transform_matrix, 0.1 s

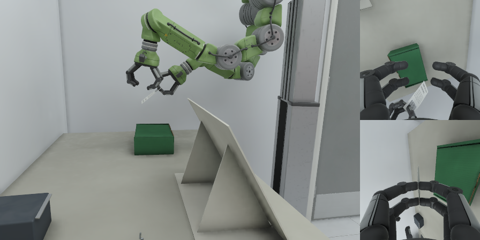R 524 119 259, 76 22 -62, -59 -17 -79, 0, tips 18 -8 129, 18 3 129, -18 4 129, -18 -8 130. L 548 285 281, 21 -8 -98, 98 -1 21, 44, tips 18 30 130, 18 -30 130, -18 -29 130, -18 30 131. Base. Camera 253 1304 364, 14 -97 -20, -99 -14 1
right matrix: 0.274 -0.594 0.756 0.524 -0.962 -0.169 0.215 0.119 0.000 -0.786 -0.618 0.259; gripper: 0.000; thumb: 0.018 -0.008 0.129; index: 0.018 0.003 0.129; middle: -0.018 0.004 0.129; ring: -0.018 -0.008 0.130
left matrix: 0.023 0.978 0.205 0.548 0.997 -0.008 -0.075 0.285 -0.072 0.206 -0.976 0.281; gripper: 0.044; thumb: 0.018 0.030 0.130; index: 0.018 -0.030 0.130; middle: -0.018 -0.029 0.130; ring: -0.018 0.030 0.131
base: 0.000 0.000 0.000

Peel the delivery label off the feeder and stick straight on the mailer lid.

right matrix: 0.264 -0.527 0.808 0.520 -0.965 -0.145 0.221 0.124 0.001 -0.837 -0.547 0.202; thumb: 0.018 0.004 0.120; index: 0.018 -0.012 0.118; middle: -0.018 -0.011 0.121; ring: -0.018 0.015 0.109
left matrix: -0.026 0.983 0.182 0.564 0.998 0.037 -0.054 0.264 -0.060 0.180 -0.982 0.256; thumb: 0.018 0.029 0.131; middle: -0.018 -0.030 0.130
